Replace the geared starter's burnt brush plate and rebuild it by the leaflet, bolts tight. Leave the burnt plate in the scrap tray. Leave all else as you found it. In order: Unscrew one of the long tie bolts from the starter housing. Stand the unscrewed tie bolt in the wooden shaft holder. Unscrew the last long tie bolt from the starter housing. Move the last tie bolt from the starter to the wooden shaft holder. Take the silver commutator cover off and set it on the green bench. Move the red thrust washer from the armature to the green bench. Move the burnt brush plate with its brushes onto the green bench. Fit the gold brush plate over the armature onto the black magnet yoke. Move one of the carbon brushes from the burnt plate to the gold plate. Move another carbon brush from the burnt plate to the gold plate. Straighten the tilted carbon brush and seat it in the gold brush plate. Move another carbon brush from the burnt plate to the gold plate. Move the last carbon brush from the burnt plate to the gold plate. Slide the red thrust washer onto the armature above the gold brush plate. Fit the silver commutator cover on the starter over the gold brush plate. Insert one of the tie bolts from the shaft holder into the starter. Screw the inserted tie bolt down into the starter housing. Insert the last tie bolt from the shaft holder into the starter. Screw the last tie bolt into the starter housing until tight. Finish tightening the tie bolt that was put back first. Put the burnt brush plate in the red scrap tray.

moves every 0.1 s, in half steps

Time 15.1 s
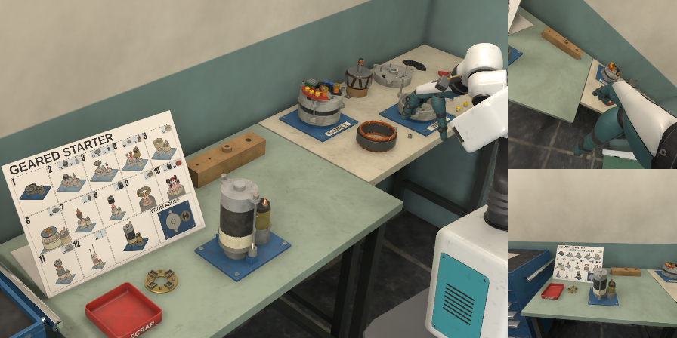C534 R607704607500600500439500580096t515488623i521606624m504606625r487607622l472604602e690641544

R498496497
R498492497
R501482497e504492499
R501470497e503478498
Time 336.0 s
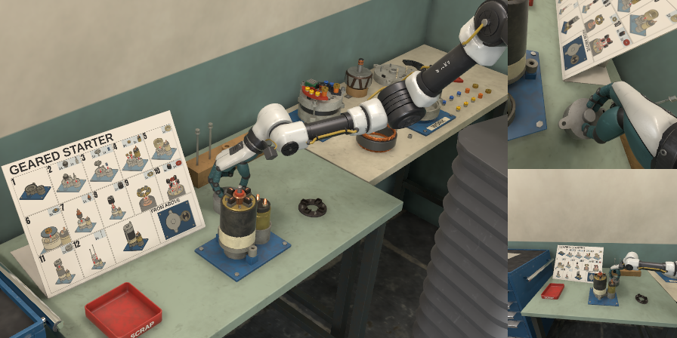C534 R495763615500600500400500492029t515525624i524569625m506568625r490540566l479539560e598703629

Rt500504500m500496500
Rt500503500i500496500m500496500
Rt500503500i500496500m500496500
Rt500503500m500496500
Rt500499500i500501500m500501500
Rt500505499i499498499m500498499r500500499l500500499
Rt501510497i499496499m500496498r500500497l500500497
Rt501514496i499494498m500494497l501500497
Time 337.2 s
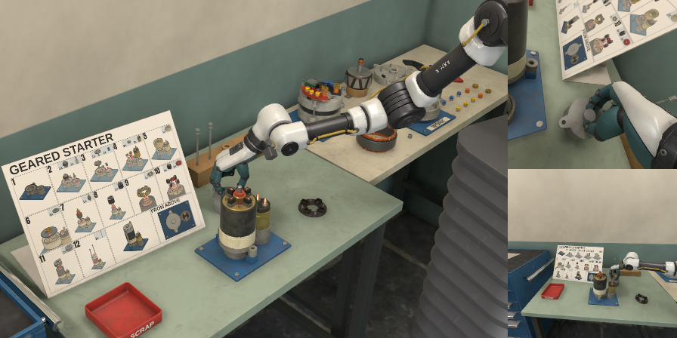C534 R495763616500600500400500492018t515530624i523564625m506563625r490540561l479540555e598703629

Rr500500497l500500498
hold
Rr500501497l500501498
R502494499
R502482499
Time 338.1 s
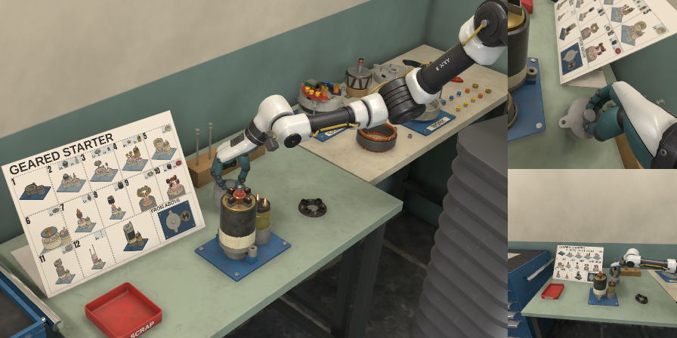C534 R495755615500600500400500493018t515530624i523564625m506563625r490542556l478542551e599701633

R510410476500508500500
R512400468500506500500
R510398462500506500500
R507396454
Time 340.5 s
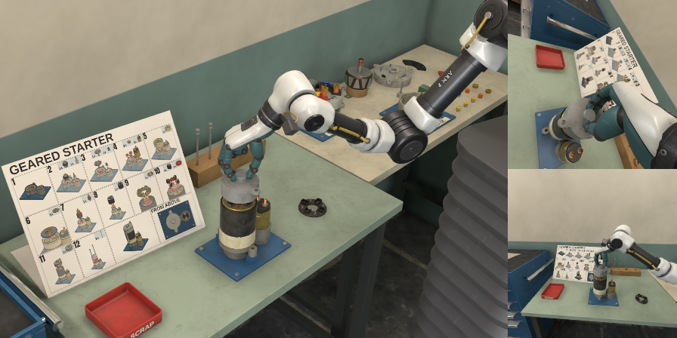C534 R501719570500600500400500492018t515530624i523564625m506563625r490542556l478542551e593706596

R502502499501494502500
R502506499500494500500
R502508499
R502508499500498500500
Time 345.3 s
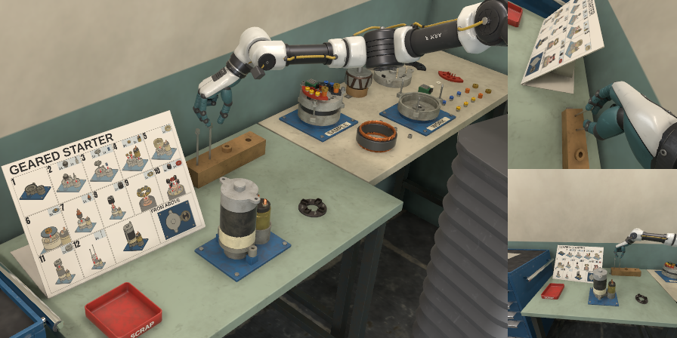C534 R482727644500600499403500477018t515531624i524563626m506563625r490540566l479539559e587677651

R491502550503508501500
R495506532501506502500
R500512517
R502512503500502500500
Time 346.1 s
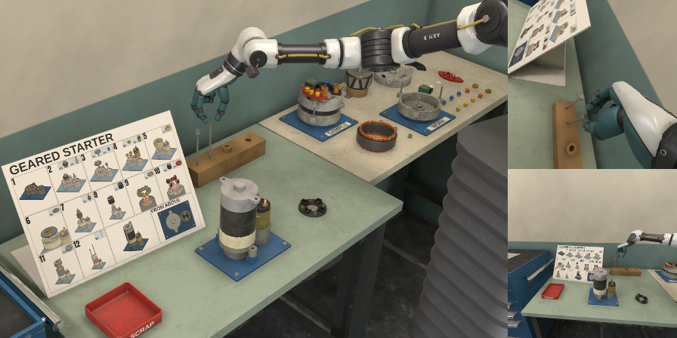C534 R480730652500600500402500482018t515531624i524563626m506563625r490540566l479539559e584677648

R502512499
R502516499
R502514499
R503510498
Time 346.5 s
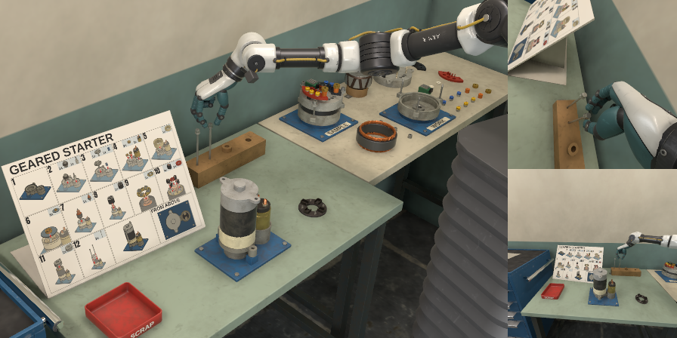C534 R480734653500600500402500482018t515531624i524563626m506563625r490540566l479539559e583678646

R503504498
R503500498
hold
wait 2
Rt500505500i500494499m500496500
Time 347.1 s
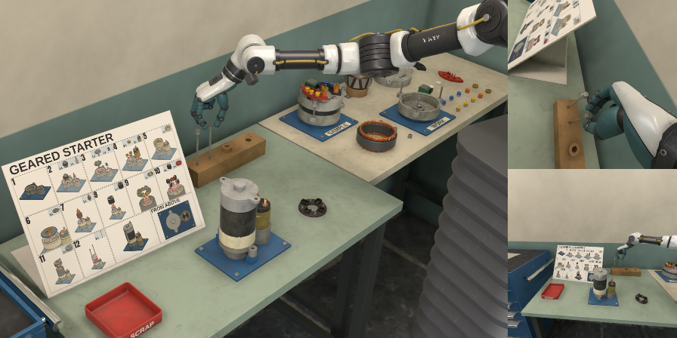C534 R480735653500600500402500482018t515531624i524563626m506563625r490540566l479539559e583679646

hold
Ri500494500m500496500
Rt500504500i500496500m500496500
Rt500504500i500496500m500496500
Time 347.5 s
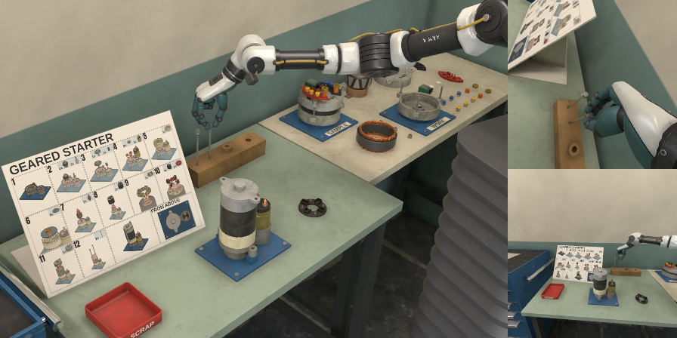C534 R480735653500600500402500482007t515536624i524557626m506559625r490540566l479539559e583679646

Rt500504500i500495500m500496500
Rt500499500i500495500m500501500
Rt500504498i499499499m500499499
Rt501507498i499499499m500497499r500500497l500500498
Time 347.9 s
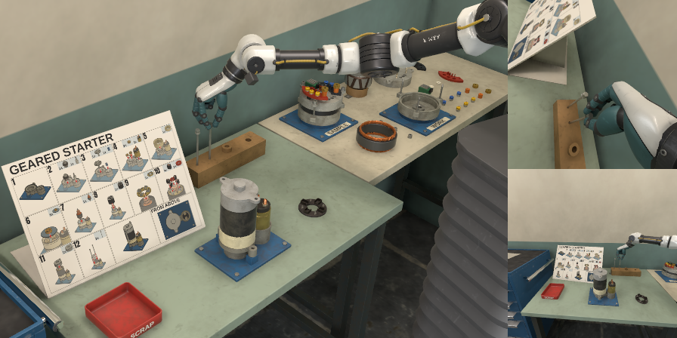C534 R480735653500600500402500482005t515535625i524553626m506558625r490540566l479539559e583679646

Rt501506498m500497499
Ri499497499r500500497l501500497
Rt500504499r500501498
Rr500501498l500501498
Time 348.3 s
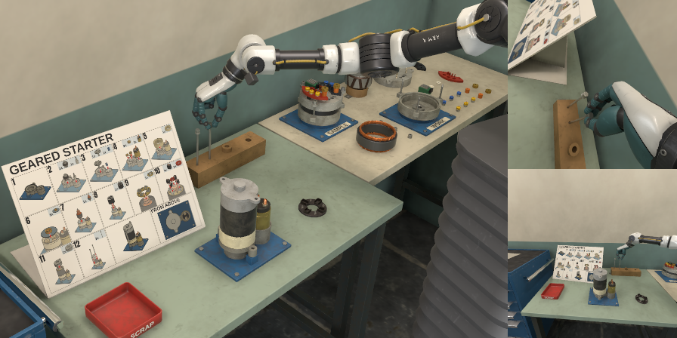C534 R480735653500600500402500482004t515537624i524555626m507557625r490540562l479540556e583679646

hold
hold
R503480498
R503464498
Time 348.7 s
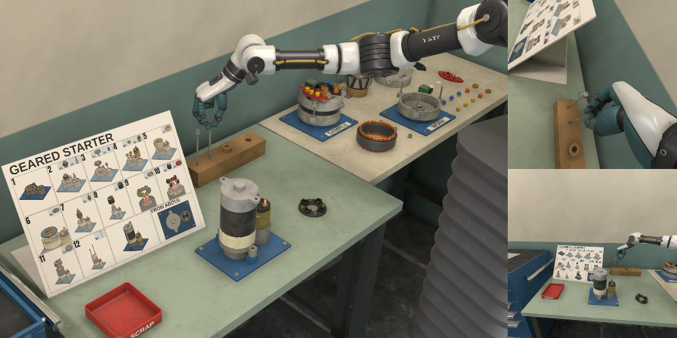C534 R480735652500600500402500482004t515537624i523554625m507557625r490541561l478540555e583679646

R504448499r500501499
R504444499l501500499
R503446498t500505499m500497499
R504454492500498500500
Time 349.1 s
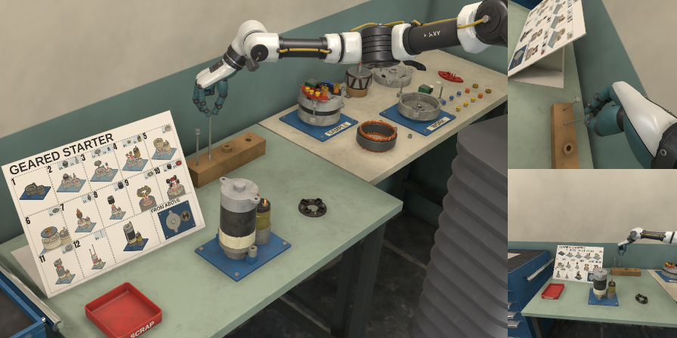C534 R480725653500600500402500482004t515537624i523554625m507557625r490542560l479540555e584674651

R508460480500494500500
R511458466500492500500t501506498r499500499
R515452448500488500500
R519444436500484500500
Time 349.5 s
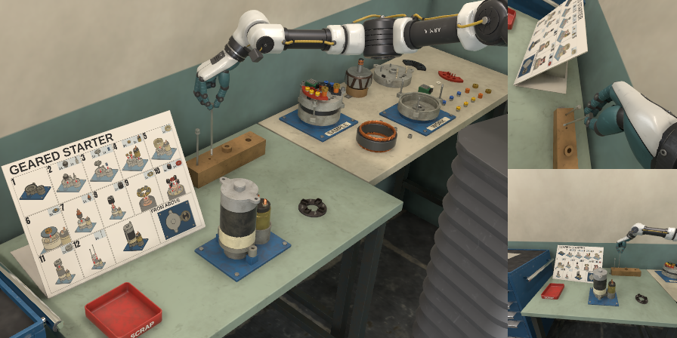C534 R482717646500600500403500476004t515537624i523554625m507557625r490542560l479541554e586671655

R524438425500480500500m499496498l500500499
R527432416500478500500
R530432409500474500500
R531434408499472498500
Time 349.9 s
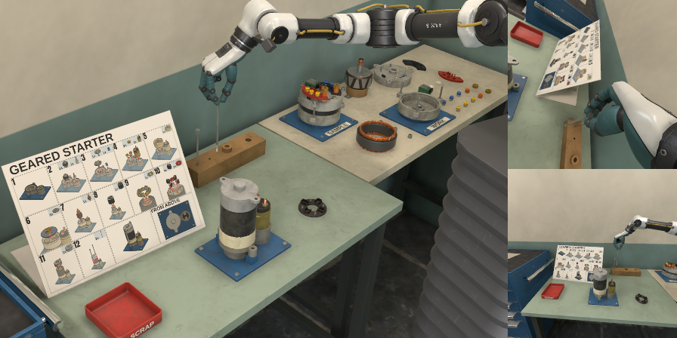C534 R487704630499600501408500462003t515537624i523554625m506557625r490542559l478541554e587665658

R531438408499470498500
R533440407500468500500
R535444403500466500500
R537446402499466498500
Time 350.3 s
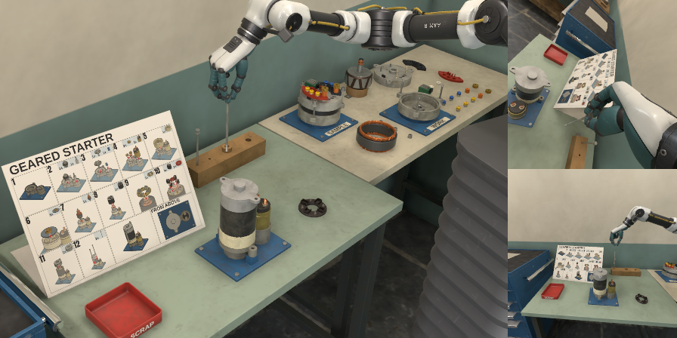C534 R493693611499600501418500442003t515537624i523554625m506556625r490542559l478541554e584667655

R534450401499464498500
R536454400500464500500
R536460397500464500500
R539464398500464500500
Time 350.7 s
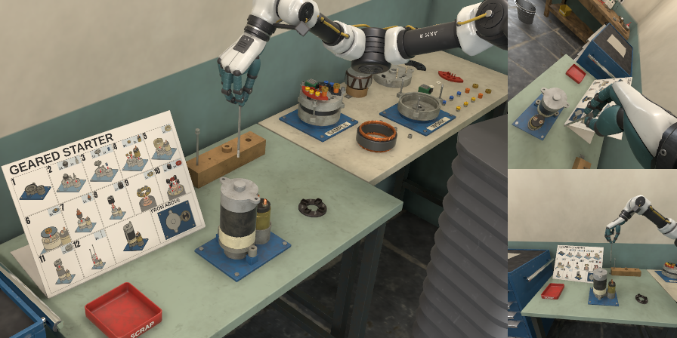C534 R500684591500600501435500424003t515537624i523554625m506556625r490542559l478541554e577676640

R536470400500466500500
R532480405500472500500
R528488413499480498500
R524496423499484498500
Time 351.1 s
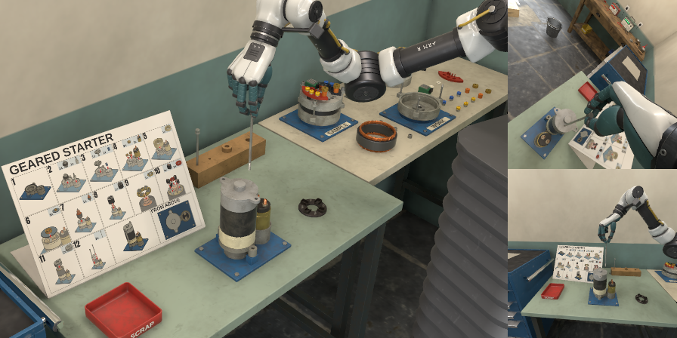C534 R506680572500600500452500412003t515537624i523554625m506556625r490542559l478541554e571683620

R519500436500490500500
R514504449t499505499m500498499
R510502462
R508502473
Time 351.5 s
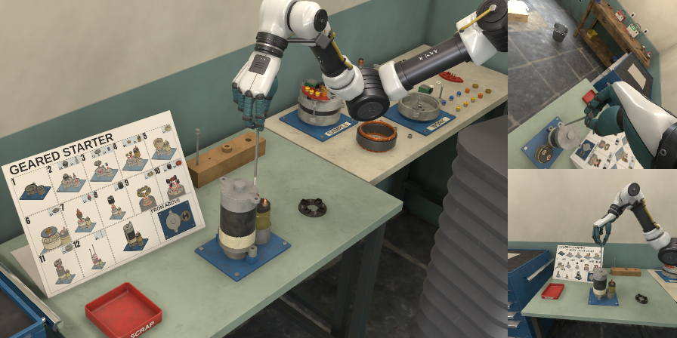C534 R509681561500600500456500410004t514537624i523554625m506557625r490542559l478541554e571686606

R507500485t502506498
hold
hold
hold
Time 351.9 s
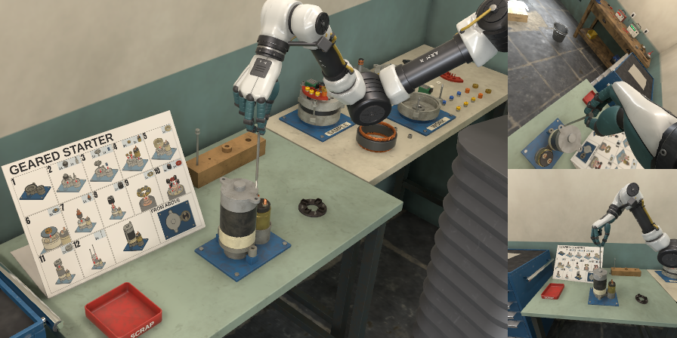C534 R510682559500600500456500410003t515538624i523555625m506557625r490542559l478541554e571687604

hold
hold
hold
hold
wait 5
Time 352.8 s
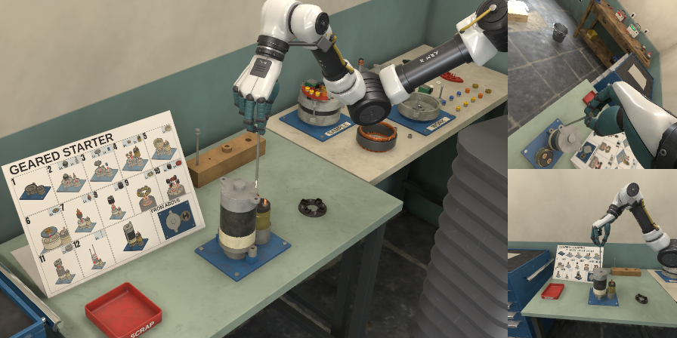C534 R510682559500600500456500410003t515538624i523555626m506557625r490542559l478541554e571687604

R504504499
R504514499
R504520499
R504520499
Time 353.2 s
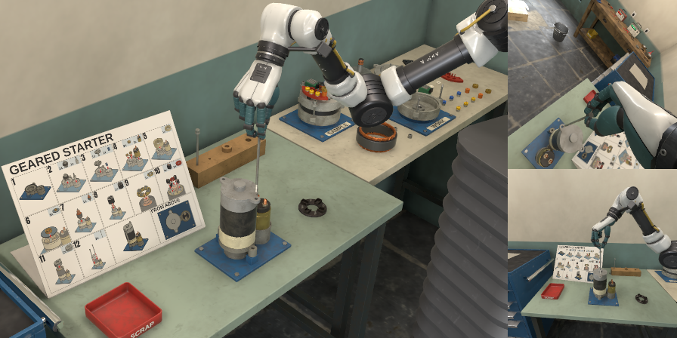C534 R510685559500600500456500410003t515538624i523555626m506557625r490542559l478541554e573689605

R504520499
R504520499
R504516499
R503512498
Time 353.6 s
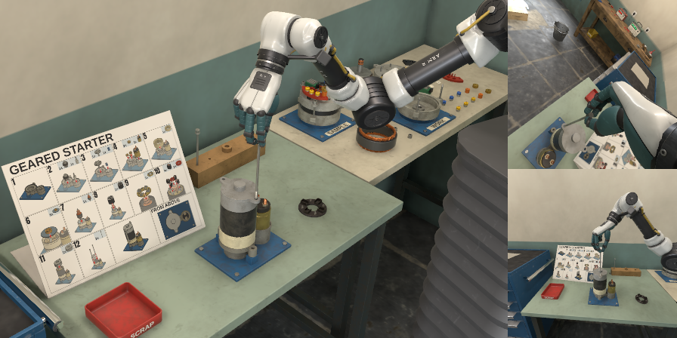C534 R510690560500600500456500410003t515538624i523555626m506557625r490542559l478541554e575691606

hold
hold
hold
R503508501
R504524502498500501500
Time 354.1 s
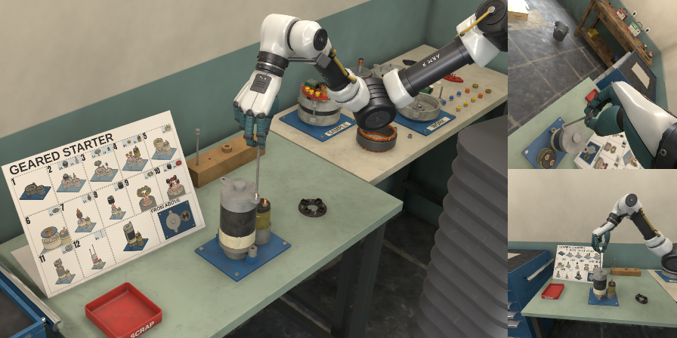C534 R510691559500600500456500410003t515538624i523555626m506557625r490542559l478541554e575692606

R503542505
R503554505498500501500
R502562503497500499500
R504562502
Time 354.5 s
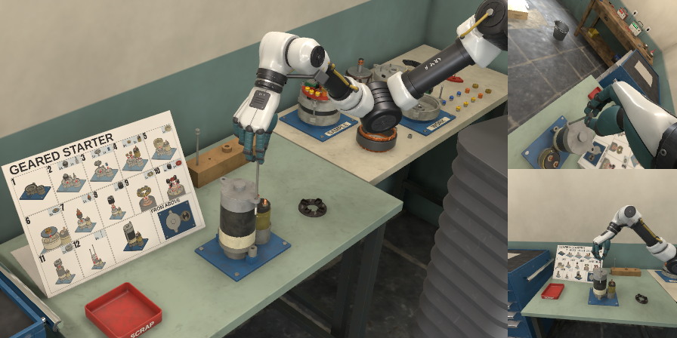C534 R510702560500600499456499410003t515538624i523555626m506557625r490542559l478541554e580696610

R503556501498500501500
R503546501t500505499m500497499
R504530499498500501500
R504518499
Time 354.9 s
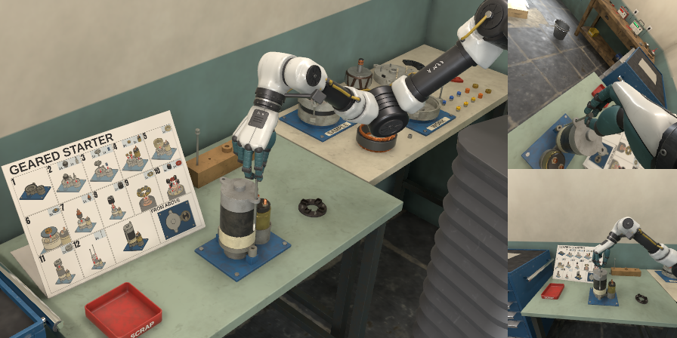C534 R510712561499600498456498410003t514537624i523555625m506557625r490542559l478541554e584699612

hold
hold
hold
R503496498
R503500498
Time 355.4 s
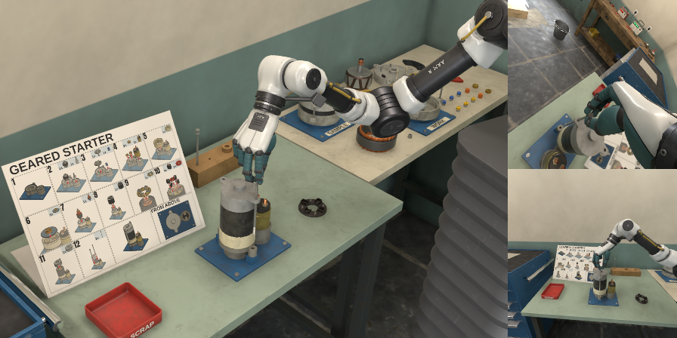C534 R510714561499600497456497410003t514537625i523555625m506557625r490542559l478541554e585700612

R503506498503500501500
R503510498
R502508496
R502508499
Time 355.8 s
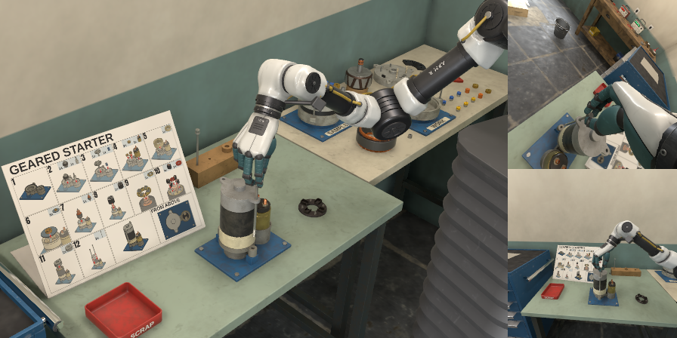C534 R510716560499600499456498410003t514537625i523555625m506557625r490542559l478541554e586700611

R502508499
R503508501
R503508498
R503510498
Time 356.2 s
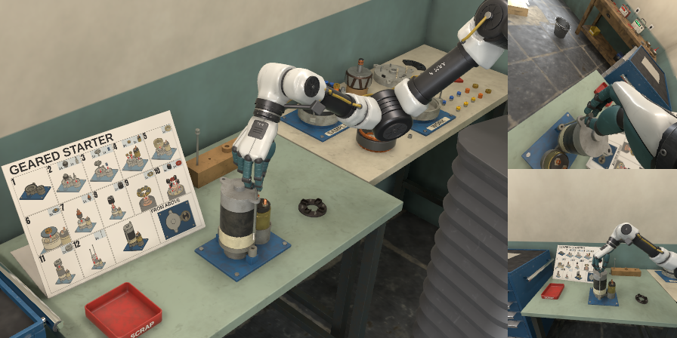C534 R510718561499600499456499410003t514537625i523555625m506557625r490542559l478541554e587701611

R503510498
R503508501
R503508501
R502508499
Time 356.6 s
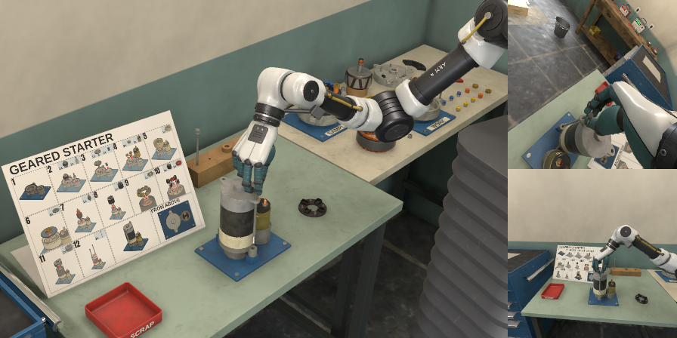C534 R510721561499600499456499410003t514537625i523555625m506557625r490542559l478541554e587702611

R503508498501500502500
R503508498
R503506498
R502506499
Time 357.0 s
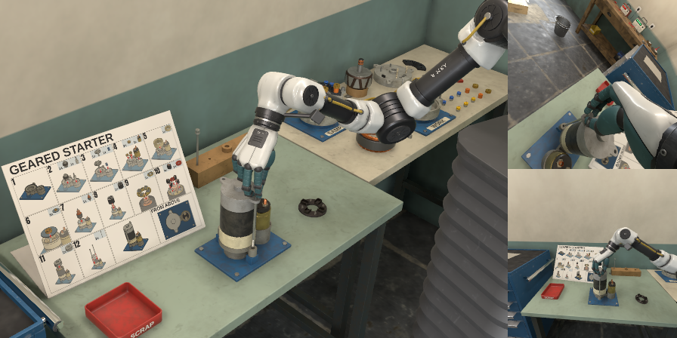C534 R510723560499600499456499410003t514537625i523555625m506557625r490542559l478541554e588702610

R503506501
R503504501
hold
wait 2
R502496496500502500500
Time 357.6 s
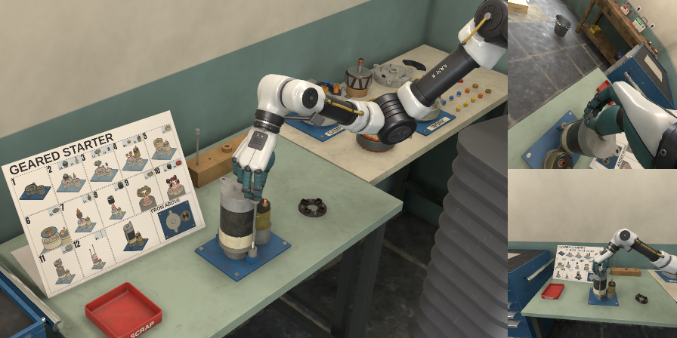C534 R510724561499600499456499410004t514537625i523554625m506557625r490542559l478541554e589703610

hold
R503494498500506500500
R502496499500512500500
R502496499500520500500
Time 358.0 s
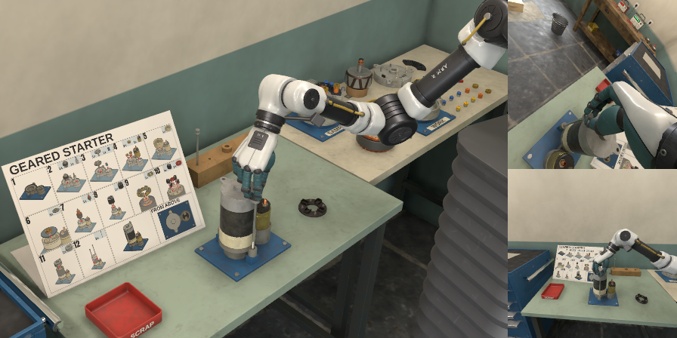C534 R510724561499600499452499412004t514537625i523554625m506556625r490542559l478541554e590703610

R503496498500528500500
R503496498500540500500t502507498i500499500
R503496498502566499500
R503496498502592499500
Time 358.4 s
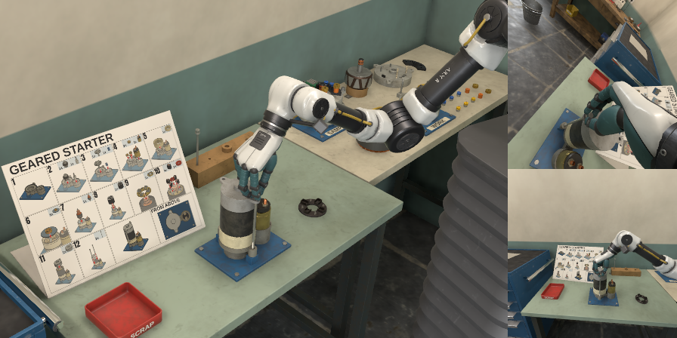C534 R510724561500600499429499430003t514537625i524554626m506556625r490542559l478541554e594707606

R505496497500606500500
R505496497500610500500
R503496498502608499500
R502496496502610499500t502505498i499497498m500496498
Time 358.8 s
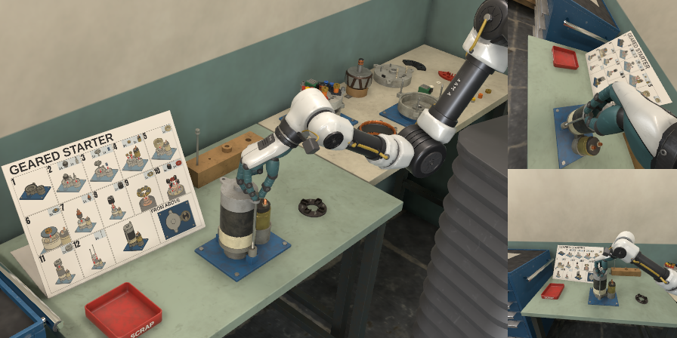C534 R510724560500600499400500497003t514538624i524555626m506557625r490542559l478541554e602710586

R502496496502608499500
R503496498503608501500
R503496498502608499500
R503496498502604499500
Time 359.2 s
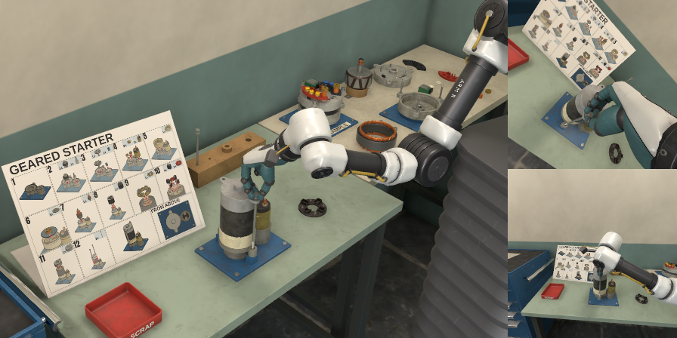C534 R510725560500600499426500567003t515538624i524555625m506557625r490542559l478541554e599704570

R503496498502584499500
R504496499502566499500
R504494499500538500500
hold
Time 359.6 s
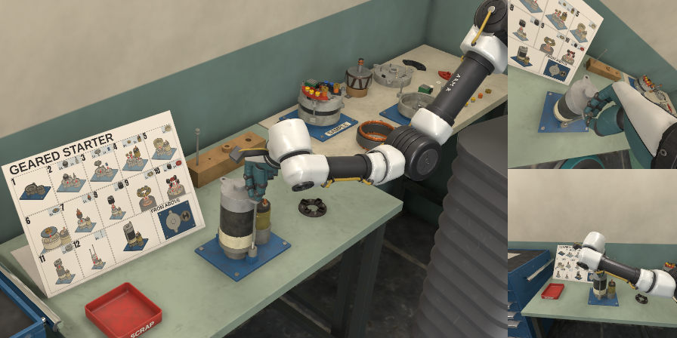C534 R510725560500600500464500593003t515539624i524556625m506557625r490542559l478541554e592697565

R504494499500502500500
hold
Rt500504499i499496499m500496499
hold
R504494499
R504492499
hold
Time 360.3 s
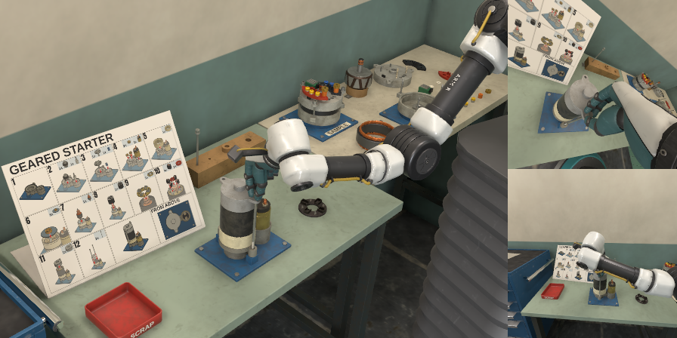C534 R510724560500600500466500594003t515539624i524556626m506557626r490542559l478541554e591697565

R504490499
R504496499
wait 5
R506496501500498500500t500502500i499497500m500497499
R506496501500494500500t500501500i500499500m500499500
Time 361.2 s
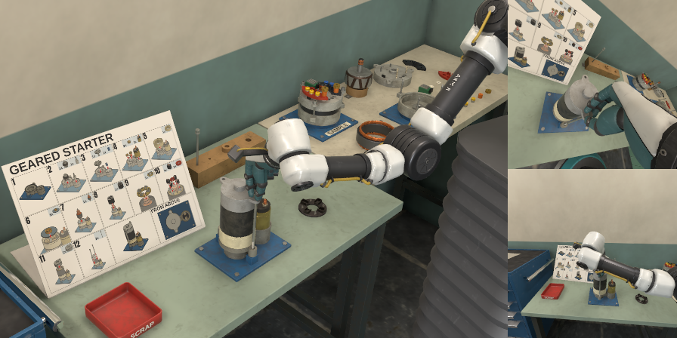C534 R510724560500600500465500594003t515538624i524556626m506557626r490542559l478541554e591697565

R506496501500486500500t500498500i500502500m500502500
R506496501502478499500t500496500i500504500m500504500
R504496502502468499500t500495500i500505500m500505500
R504498502500458500500m500504500
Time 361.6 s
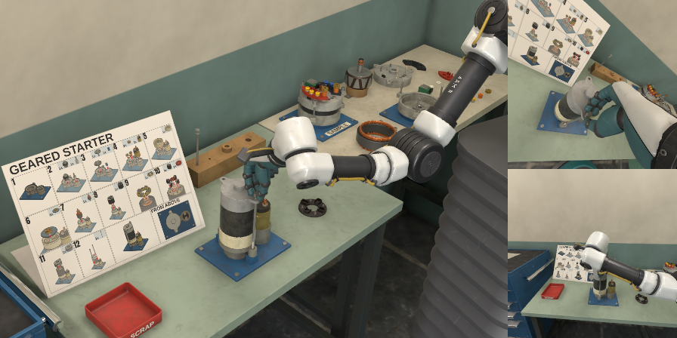C534 R510724560500600501450500586012t515534624i524561626m506561626r490542559l478541554e594699566

R503498501497434499500i500502499
R503498501500408500500r500500502l500500502
R502496503500396500500t500499500r500500503l500499504
R504496502500394500500i499500500r500500503
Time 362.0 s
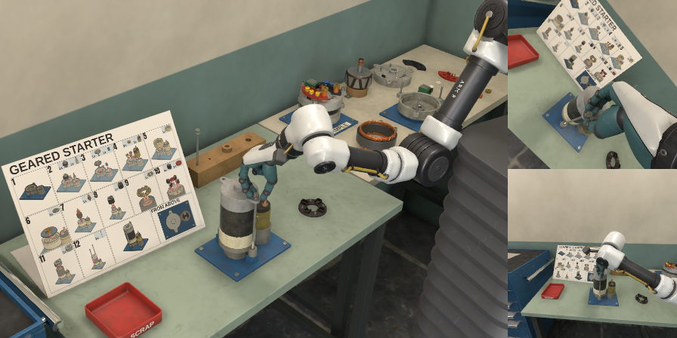C534 R510724561501600500408501540014t515533624i524562625m506562626r490541561l478540556e601707574

R501494502498392501500r500500503l501499503
R502496499499392503500l501499502
R502496499498392501500t500499500r500500502l500500502
R502496499500394500500r500500502l500500501
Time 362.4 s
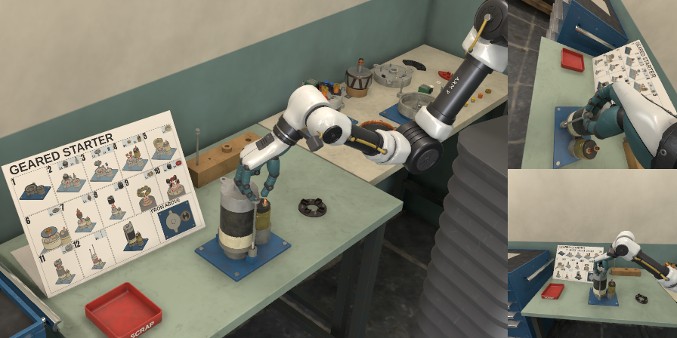C534 R510724561500600501406500466015t515532624i523562626m506562626r490541564l478539559e601710592

R503496501500394500500
R503496501499394498500r500499501
R502496499499392498500r500499501
R500496500497394499500
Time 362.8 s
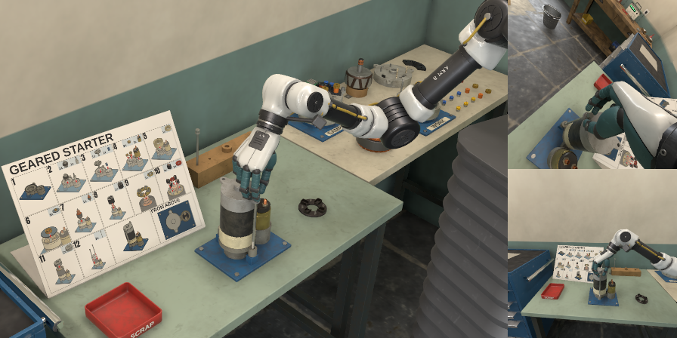C534 R510724561500600501454501411015t515532624i523562626m506562626r490540566l478539559e590704608

R500496500499392498500
R500496500499394498500
R501494497499402498500
R503494498499414498500
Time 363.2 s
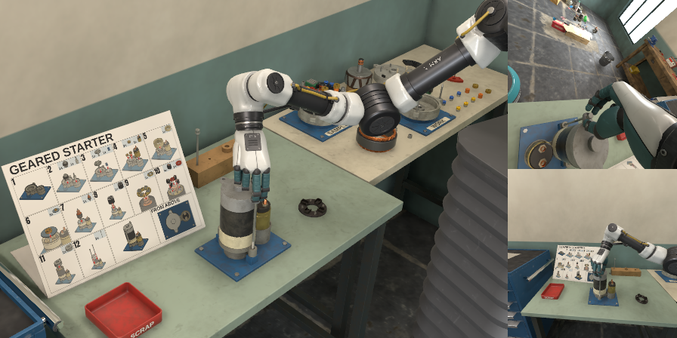C534 R510724561500600500523500403015t515532624i523562626m506562626r490540566l478539559e577694604

R503494498499446498500
hold
hold
hold
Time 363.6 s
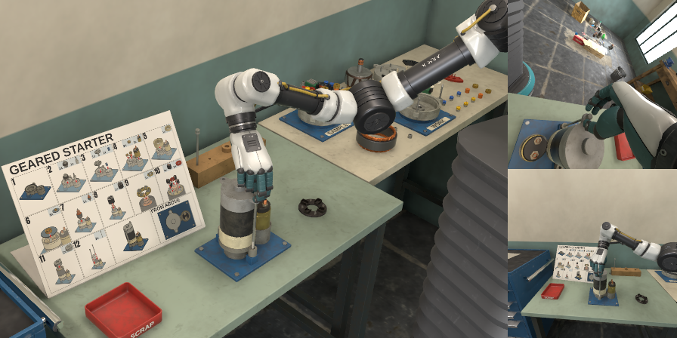C534 R510724561501600500538500408015t515532624i523562626m506562626r490540566l478539559e573689599

hold
hold
R502498499
hold
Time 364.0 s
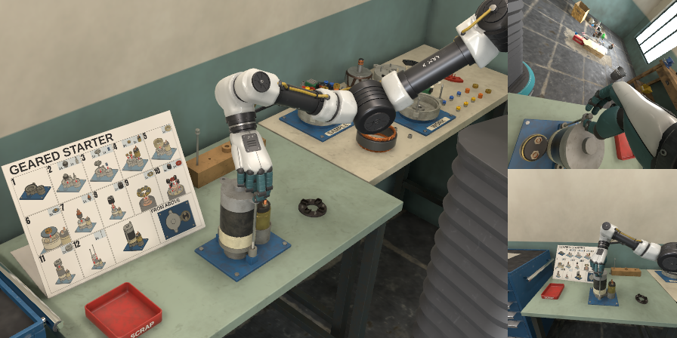C534 R510724561501600500538500407015t515532624i523562626m506562626r490540566l478539559e573689599

hold
hold
R502496499499500503500t500505500i500495500m500494500
R500496500501502504500
R500496500501504502500i500494500m500494500
